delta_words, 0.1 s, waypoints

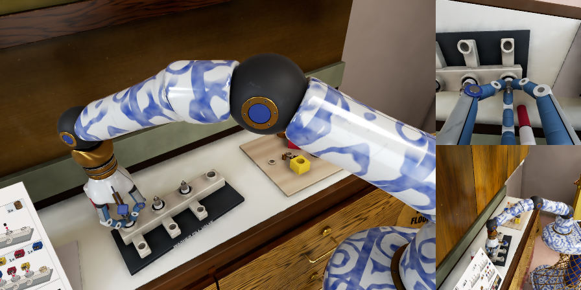R -259 490 381, 0 100 0, -100 0 -7, 12, tips 0 -14 147, 12 7 147, -12 7 147. Base. Camera 562, -6 62 78, 100 9 0

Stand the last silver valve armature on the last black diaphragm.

R up 3 tipaway 0 open 2t500498500i501501500m499501500 B500500500
